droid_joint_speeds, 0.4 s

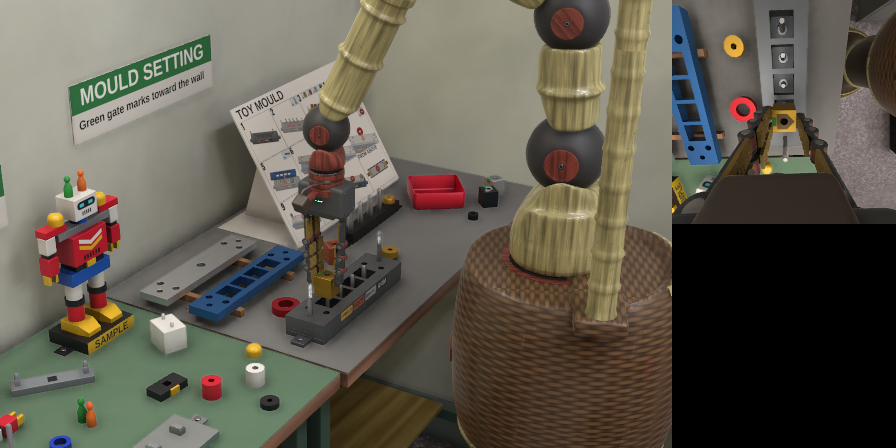R joints 10 3 42 111 -2 25 103, 436 -72 105, 0 -1 -100, -93 36 0, 35. Torso joints 343. Base. Camera 149 1698 1017, 14 -90 -42, -99 -15 0

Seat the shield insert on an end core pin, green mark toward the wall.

[0.00, 0.05, 0.04, -0.02, 0.00, -0.07, 0.00, 0.80, 0.000, 0.000, 0.000, 0.000]
